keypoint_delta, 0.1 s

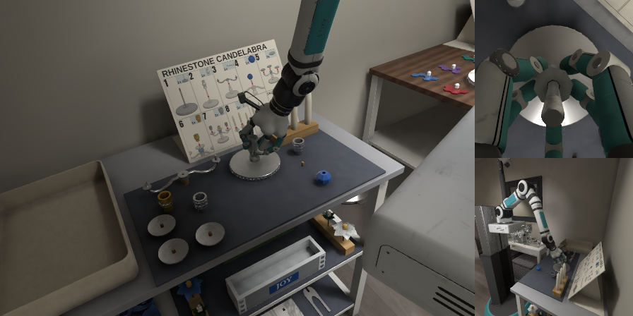R -5 517 760, -48 86 19, 86 42 28, 29, tips 0 -24 147, 23 -7 147, 13 18 147, -13 18 147, -22 -7 147. Base. Camera 1437, -6 59 81, 99 10 0

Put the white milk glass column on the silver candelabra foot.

R500499500496498498504502501t500499500i500501500m499500500r499500500l499500500 B500500500
